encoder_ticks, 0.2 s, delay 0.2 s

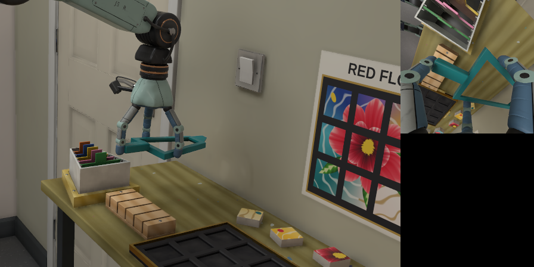R joints 1 27 74 0 70 5, 550 -13 126, -3 0 -100, 99 -11 -3, 123, tips 0 -69 147, 61 34 147, -60 34 147. Torso joints 204. Camera -218 -897 494, 70 66 -27, 70 -71 8
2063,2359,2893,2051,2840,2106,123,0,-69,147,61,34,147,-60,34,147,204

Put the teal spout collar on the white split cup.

2037,2314,2951,2034,2834,1732,108,0,-38,148,16,12,143,-16,11,143,204
